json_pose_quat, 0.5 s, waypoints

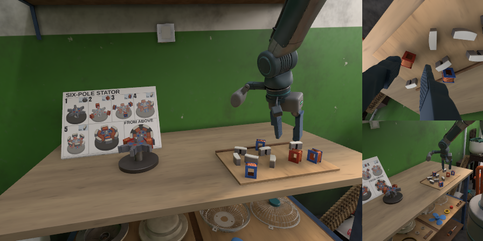R 512 -156 115, 19 -27 -94, 81 58 0, 39. Base. Camera -37 245 344, 96 -12 -27, -14 -99 -5
{"arm": {"position": [0.512, -0.156, 0.115], "rotation": [0.149, 0.449, 0.877, -0.078], "gripper": 0.039}, "base": [0.000, 0.000, 0.000]}

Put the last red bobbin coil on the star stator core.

{"arm": {"position": [0.513, -0.184, 0.078], "rotation": [0.156, 0.496, 0.850, -0.087]}}
